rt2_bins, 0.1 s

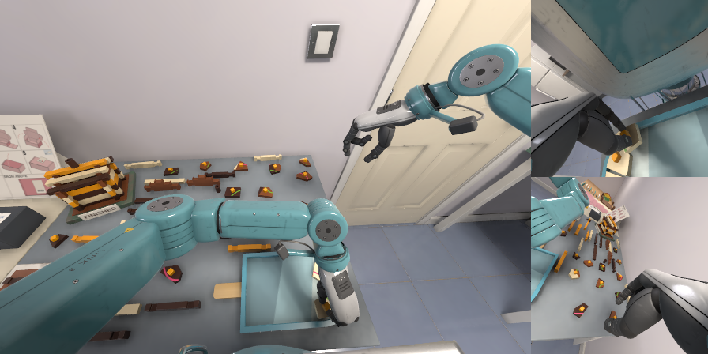R 481 -261 272, 0 0 -100, 54 84 0, 18, tips 15 24 125, 15 71 126, 6 43 74. L 207 -147 68, 0 0 -100, 93 36 0, 2, tips 15 -34 125, 16 -59 126, 6 -44 69. Base. Head -4 46. Camera 153 -6 552, 69 -5 -72, -7 -100 0

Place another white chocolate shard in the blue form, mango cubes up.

0 128 128 128 128 128 128 207 128 128 128 128 128 128 128 128 128 128 128 125 128 128 129 255 128 128 128 128 128 128 128 128 128 128 128 128 128 128
